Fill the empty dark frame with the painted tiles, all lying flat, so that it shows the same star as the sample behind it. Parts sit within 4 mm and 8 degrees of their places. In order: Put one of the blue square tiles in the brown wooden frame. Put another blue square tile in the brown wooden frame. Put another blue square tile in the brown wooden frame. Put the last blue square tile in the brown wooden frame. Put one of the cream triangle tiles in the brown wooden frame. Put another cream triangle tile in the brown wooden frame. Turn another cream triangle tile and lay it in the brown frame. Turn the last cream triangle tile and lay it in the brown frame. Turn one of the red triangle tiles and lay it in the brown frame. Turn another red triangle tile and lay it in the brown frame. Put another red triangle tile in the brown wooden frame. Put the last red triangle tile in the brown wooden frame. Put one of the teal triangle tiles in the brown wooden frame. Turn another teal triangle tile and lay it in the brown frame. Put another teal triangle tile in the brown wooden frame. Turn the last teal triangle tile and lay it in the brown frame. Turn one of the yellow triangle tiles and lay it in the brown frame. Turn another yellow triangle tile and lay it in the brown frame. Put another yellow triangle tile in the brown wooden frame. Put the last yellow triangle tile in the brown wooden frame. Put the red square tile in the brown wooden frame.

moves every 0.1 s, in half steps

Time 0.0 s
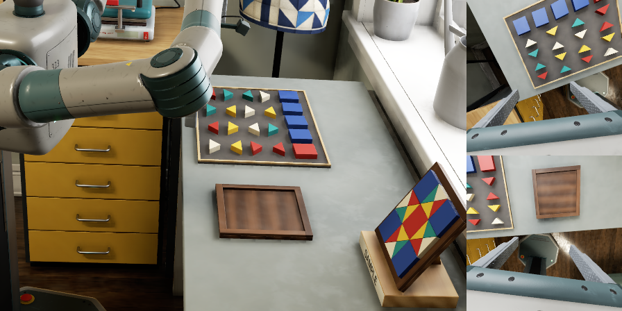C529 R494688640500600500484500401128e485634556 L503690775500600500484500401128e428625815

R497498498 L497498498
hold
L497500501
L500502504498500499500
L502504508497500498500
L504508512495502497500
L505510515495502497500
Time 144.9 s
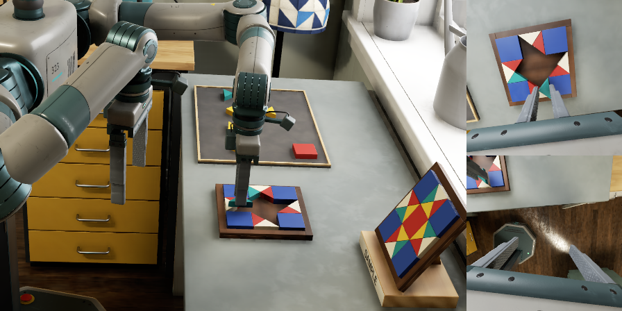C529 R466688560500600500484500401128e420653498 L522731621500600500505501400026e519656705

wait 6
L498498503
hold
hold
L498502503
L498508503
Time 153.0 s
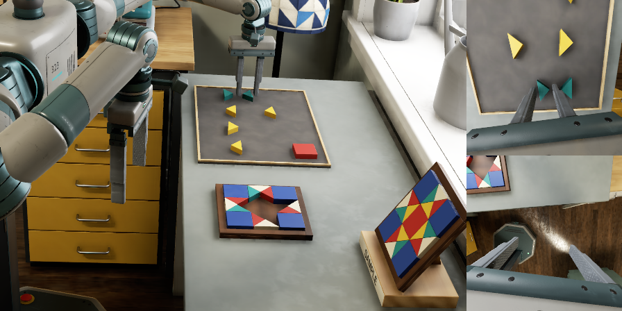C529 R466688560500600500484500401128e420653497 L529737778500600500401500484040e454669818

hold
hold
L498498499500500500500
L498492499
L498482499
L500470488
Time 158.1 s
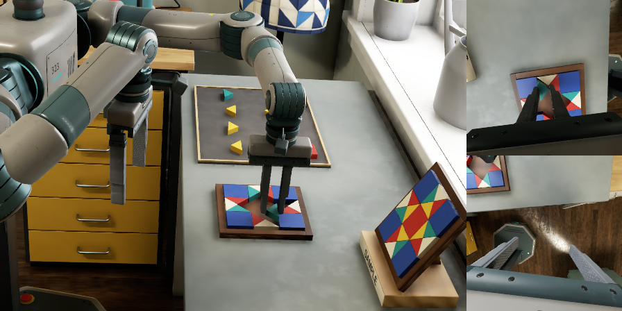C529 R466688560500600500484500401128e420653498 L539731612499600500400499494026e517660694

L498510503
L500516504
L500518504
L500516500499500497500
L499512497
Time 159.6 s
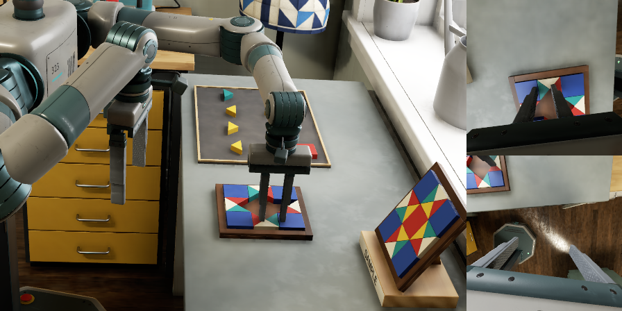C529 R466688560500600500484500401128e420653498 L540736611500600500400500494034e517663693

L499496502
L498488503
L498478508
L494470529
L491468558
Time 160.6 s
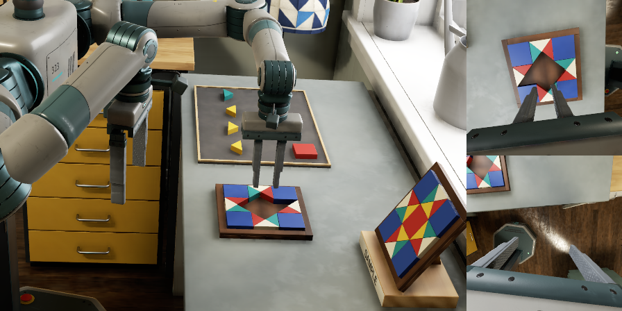C529 R466688560500600500484500401128e420653498 L536729634501600500400501494034e520658718

L477490650e489498641
L477492650501498503500e480496645
L475494651
L475494651
L477496650
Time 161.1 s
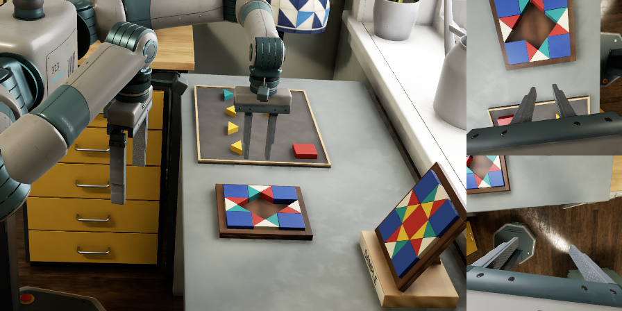C529 R466688560500600500484500401128e420653497 L531727667500600499400500493040e515657749

L477496650
L477498650e441504631
L477498650
L475498649
L476498647
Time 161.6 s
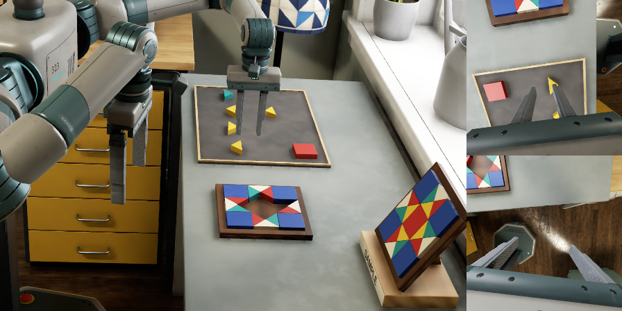C529 R466688560500600500484500401128e420653497 L527727698500600499400500493040e502658777

L476500647
L478500648e404510610
L477502650
L476502647502498501500
L476502647
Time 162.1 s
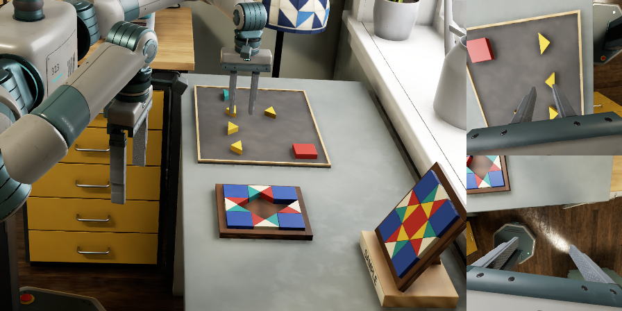C529 R466688560500600500484500401128e420654498 L523727725500600499400500493040e482661800

L476504647
L476506647e390518573
L476506647
L477508645
L477510638
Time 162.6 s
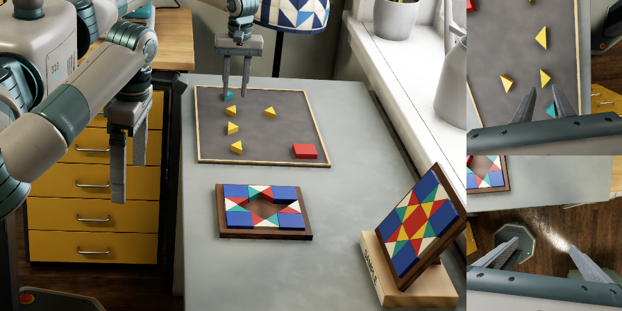C529 R466688560500600500484500401128e420654498 L518729758500600499400500492040e459665816

L479512626
L482512602
L488512577501498498500
L490510550
L494508529
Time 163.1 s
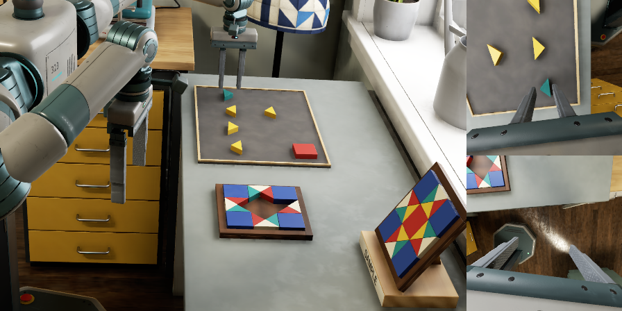C529 R466688561500600500484500401128e420654498 L515731775500600499400500492040e444669821

L496506514
hold
hold
hold
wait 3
L498496496
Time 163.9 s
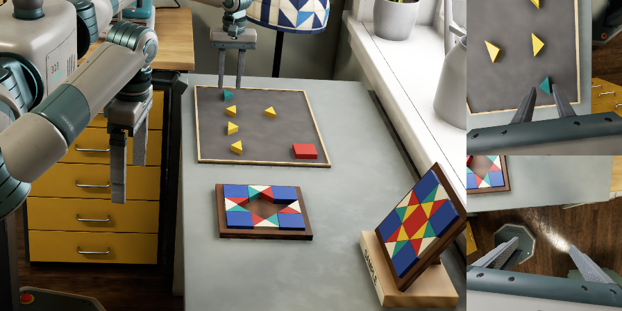C529 R466688561500600500484500401128e420654498 L515732777500600500400500491040e442669822

hold
hold
L499498497
hold
hold
hold
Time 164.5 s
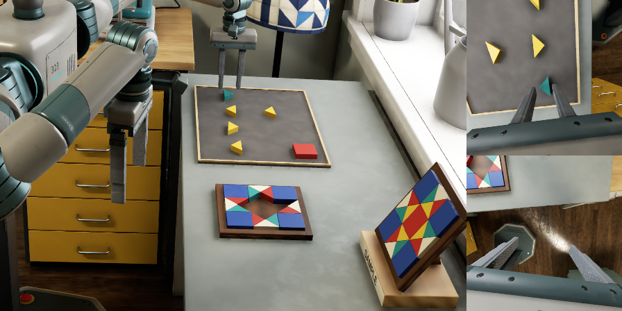C529 R466688561500600500484500401128e420654498 L515732777500600500400500491040e443669822

L498510499
L498520499
L497526501
L498524499
L497516501
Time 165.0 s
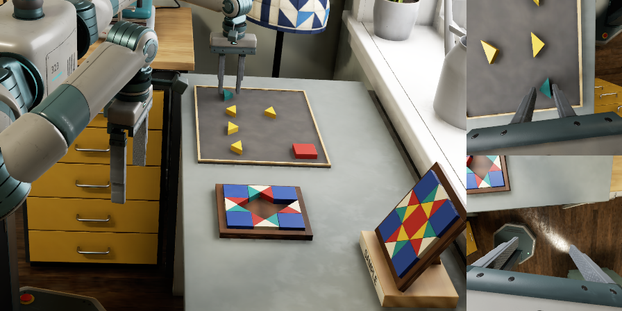C529 R466688561500600500484500401128e420654498 L515736777500600500400500491040e443669822

L498510499
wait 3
L497498501500500500481
hold
hold
L498498499
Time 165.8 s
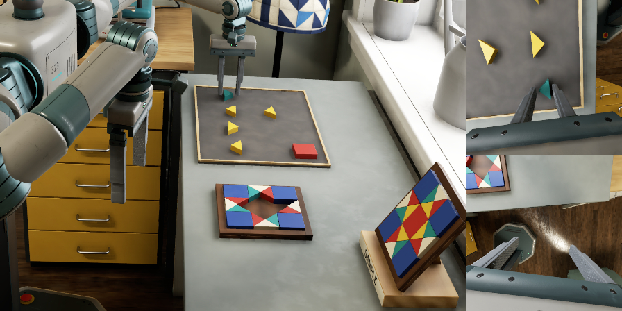C529 R466688561500600500484500401128e420654498 L515737777500600500400500491040e443670822

hold
hold
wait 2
L498496499
L498488499
L498476496500502500500
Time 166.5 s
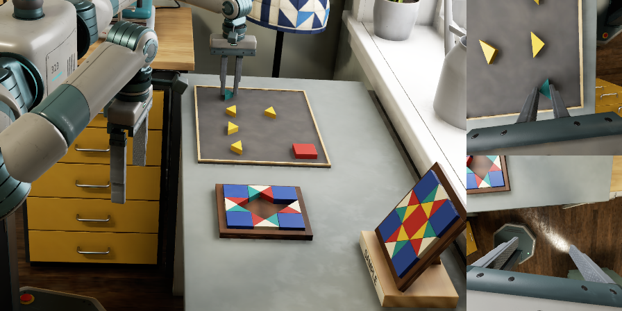C529 R466688561500600500484500401128e420654498 L515737777500600500400500491026e443670822

L502464478500506500500
L508458456500514500500
L517460422500522500500
L523466392500530500500e586478466
L526472373500536500500e605474454
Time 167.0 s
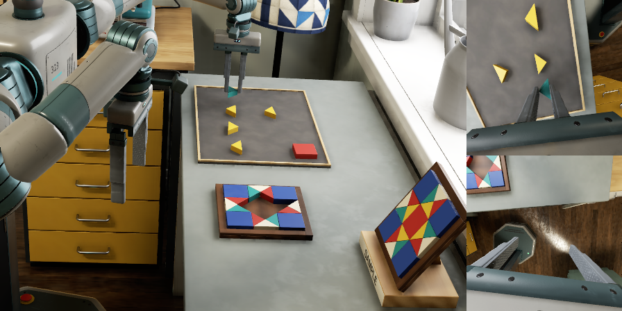C529 R466688561500600500484500401128e420653498 L518730764500600500400500505026e451668819

L528476362500540500500e613472445
L527482360500542500500e616474437
L527486357500542500500e614476432
L528488358498542499500
L528488358498544499500
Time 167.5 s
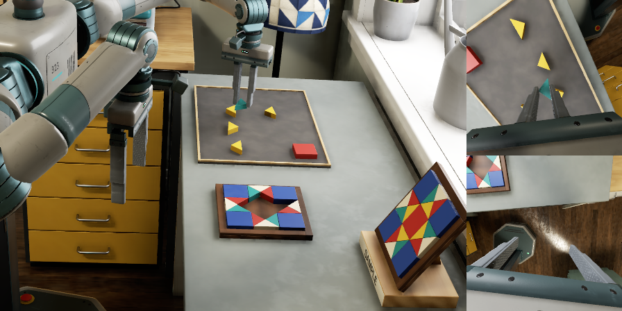C529 R466688560500600500484500401128e420653498 L525726735500600501406500534026e474662806

L528490358498544499500
L528492358498544499500
L529494356498542499500e601486393
L528496358500542500500e595484387
L528496358500542500500e589486381
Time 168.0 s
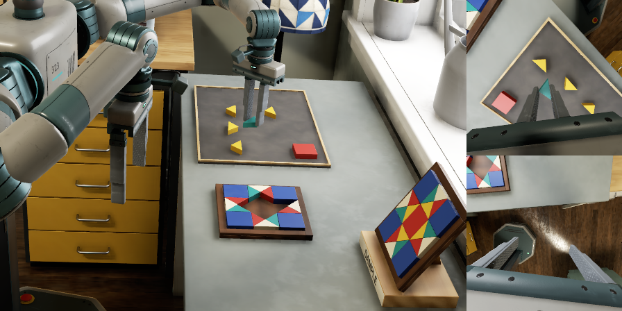C529 R466688560500600500484500401128e420653498 L531725706500600501421499561026e496659786

L528496358498542499500e580494380
L528498358498542499500e573496376
L528500358498542499500e567500372
L528500358498544499500e559498369
L528502358498544499500
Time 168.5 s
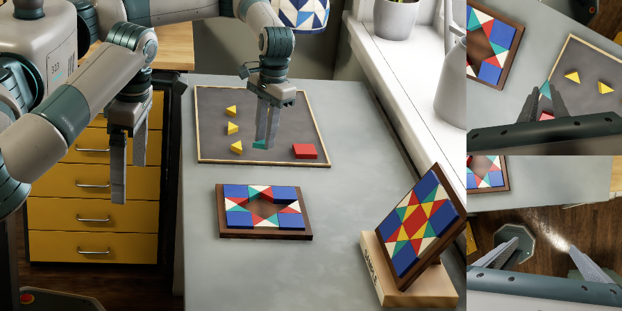C529 R466688560500600500484500401128e420653498 L537725679499600501440499580026e511658760

L530502359498542499500
L530504359498542499500
L529506361498542499500
L529508361499542497500e520506360
L528510370498542496500
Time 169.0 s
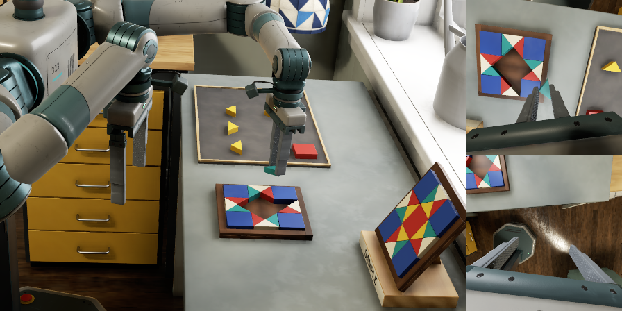C529 R466688560500600500484500401128e420653498 L544727647499600501470499595026e519659731

L526514380498540496500
L521516405497534498500
L515516429498528499500
L510514457498520499500
L505512477499514497500
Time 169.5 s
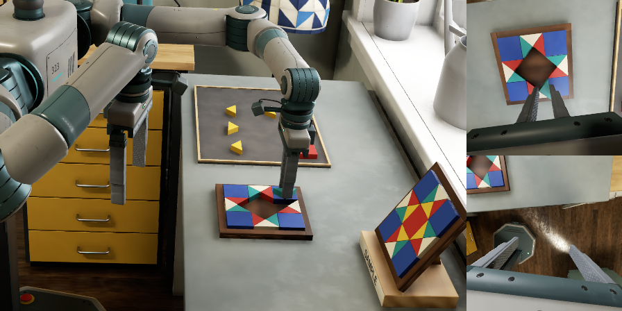C529 R466688560500600500484500401128e420653498 L548730630499600500490500600026e520662711

L501508491499508497500
hold
hold
L499498502
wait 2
L498504503
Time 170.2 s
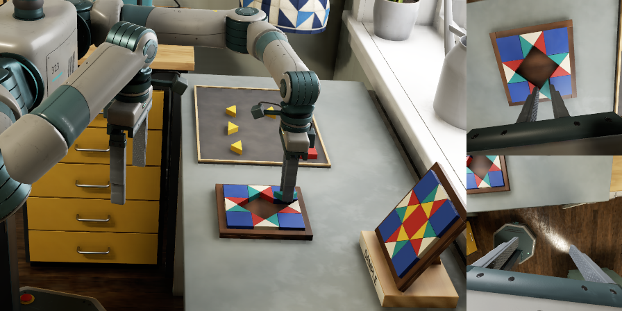C529 R466688560500600500484500401128e420653498 L548731629500600500494500600026e520662709

L496510502
L498516503
L498518503
L500516504
L502512504
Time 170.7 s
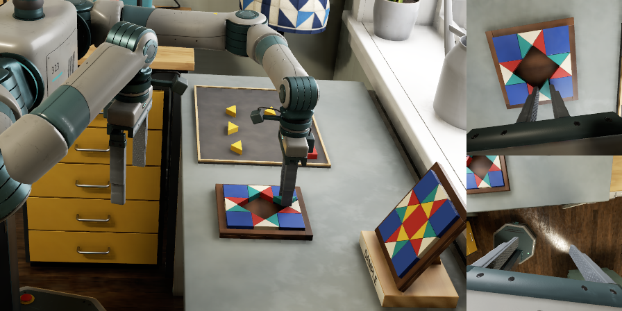C529 R466688560500600500484500401128e420653498 L548734629500600500494500600026e520664710

L504506505
L506502506
L504500505500502500500
hold
hold
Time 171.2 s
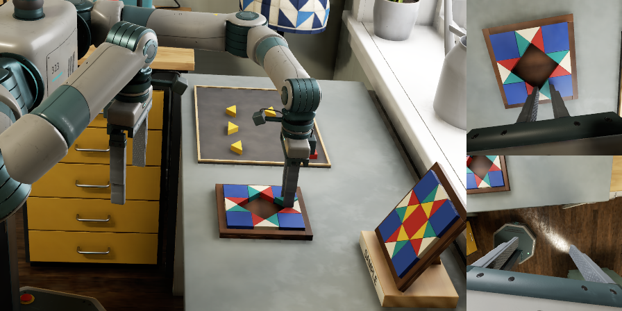C529 R466688560500600500484500401128e420653498 L549736629500600500494500600026e520665710

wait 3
L498498503
hold
hold
L498498503500500500510
L498498503500500500508
hold
hold
L498494503
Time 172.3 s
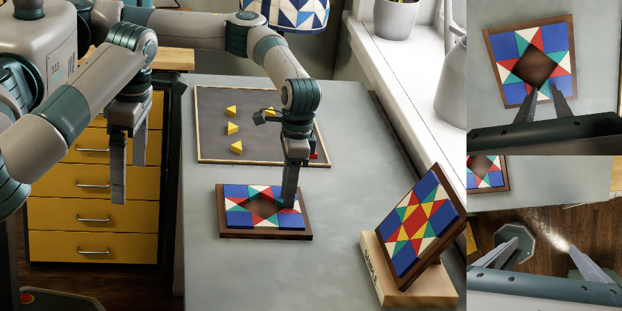C529 R466688560500600500484500401128e420653498 L549736630500600500494500600034e520665710

L498484503
L499474513500496500500
L496468533500488500500e500478526
L496468561500478500500e501478557
L494472590500470500500e500482584
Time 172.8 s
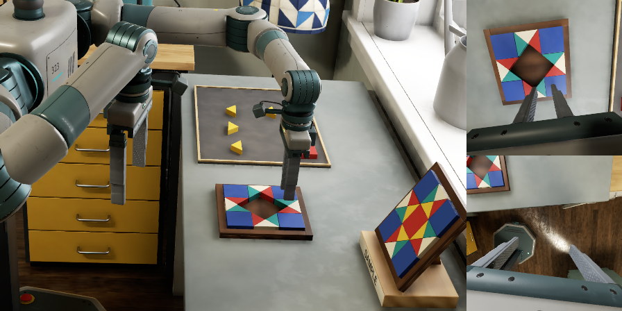C529 R466688560500600500484500401128e420653498 L549731634500600500489500599034e520662714

L495476612499462502506e496486606
L495480623499456502500e492486612
L493484627500454500500
L493488627500452500500
L493492627500452500500
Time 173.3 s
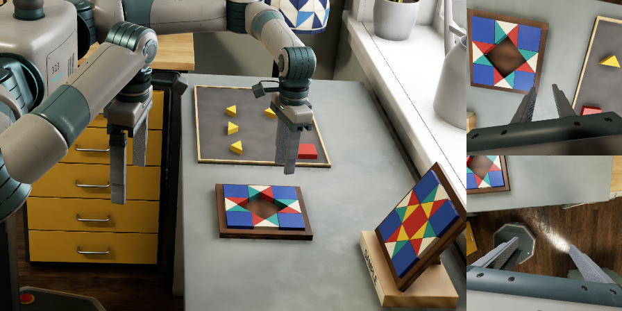C529 R466688560500600500484500401128e420653497 L548728658501600500460501592040e518659738

L493492630501450503500
L493494630501452503500
L493494630502452501500e462498608
L492496629500452500500e458496603
L492496629500450500500e453494600
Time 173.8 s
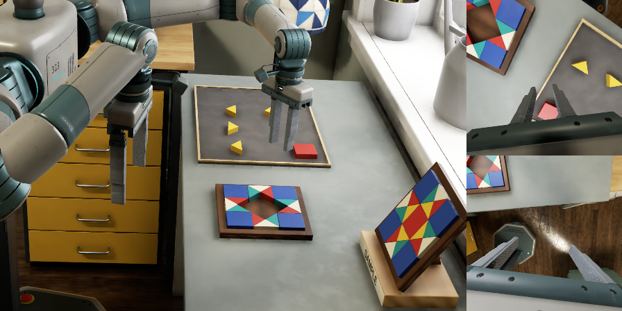C529 R466688560500600500484500401128e420653497 L547727681500600500434500575040e511659761

L492500629502450501500
L492500629501452503500
L493500627502452501500
L495500628500452500500
L495502628500452500500
